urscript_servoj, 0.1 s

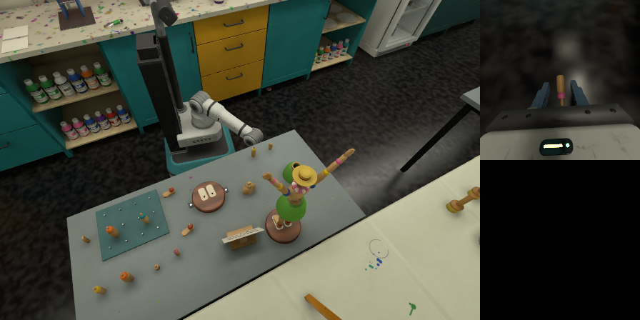R joints 48 96 80 -63 46 -6, 223 -389 19, -66 -23 -72, -34 94 1, 41. Torso joints 55. Base. Camera 8 -1187 1662, 15 56 -82, 97 -24 1
servoj([0.8295, 1.6756, 1.3944, -1.1023, 0.8002, -0.1066])
rq_move(159)
set_torso([0.055])
set_base([0.000, 0.000, 0.0000])

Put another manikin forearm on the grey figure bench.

servoj([0.8387, 1.6869, 1.3861, -1.1155, 0.7975, -0.1014])
set_base([0.000, 0.000, 0.0005])
